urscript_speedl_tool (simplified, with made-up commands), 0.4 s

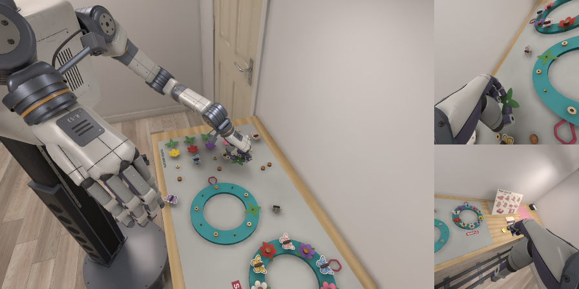R -137 294 221, 0 100 0, 87 0 -50, 96, tips 15 -12 123, 21 106 124, 4 106 125, -13 107 122, -28 104 102. L 86 712 670, -2 100 0, -96 -2 27, 11, tips 17 -28 107, 18 -65 107, 6 -43 71, -10 -41 63, -21 -39 57. Base. Camera 800, 0 68 73, 100 0 0

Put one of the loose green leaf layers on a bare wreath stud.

right: speedl(in_tool([0.000, 0.000, 0.000, 0.00, 0.00, 0.00]), a=5)
right: rq_move(0)
right: set_thumb([0.000, 0.000, 0.000])
right: set_index([0.000, 0.000, 0.000])
right: set_middle([0.000, 0.000, 0.000])
right: set_ring([0.000, 0.000, 0.000])
right: set_little([0.000, 0.000, 0.000])
left: speedl(in_tool([0.176, 0.003, 0.065, 0.04, 0.00, 0.26]), a=5)
left: rq_move(229)
left: set_thumb([0.000, 0.000, 0.000])
left: set_index([0.000, 0.000, 0.000])
left: set_middle([0.000, 0.000, 0.000])
left: set_ring([0.000, 0.000, 0.000])
left: set_little([0.000, 0.000, 0.000])
set_base([0.000, 0.000, 0.000])
